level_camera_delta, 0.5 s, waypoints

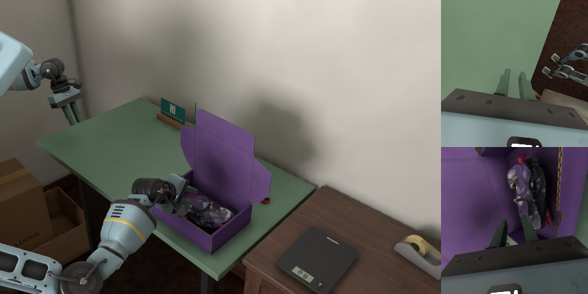R -51 895 1032, 53 59 60, -38 80 -46, 31. L -516 858 1402, 31 93 -20, -56 1 -83, 20. Base. Camera 1000, 3 56 83, 100 -5 0

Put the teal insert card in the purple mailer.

R471440467499500501511 L500500500500500500500
